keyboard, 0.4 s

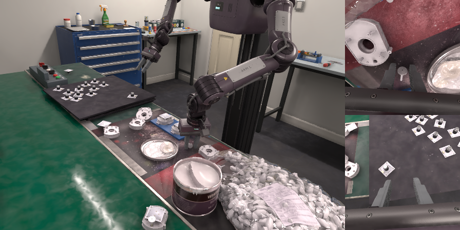R -152 405 1347, -52 74 -42, -63 0 77, 42. L 101 541 819, -4 98 20, -98 0 -19, 26. Base. Camera 557, 2 45 89, 100 -5 0

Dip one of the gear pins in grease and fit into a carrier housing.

L> x14
